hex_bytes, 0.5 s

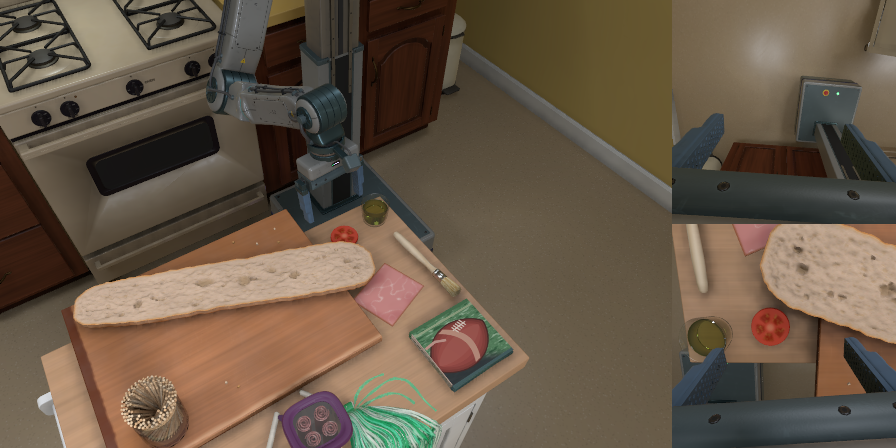R -12 776 716, 9 99 -12, -80 0 -60, 110. L 597 435 1175, 0 100 0, -85 0 -53, 110. Camera 899, -1 76 65, 100 1 0

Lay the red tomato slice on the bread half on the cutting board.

7FA75F86180B7EB80D000800800800800800800000
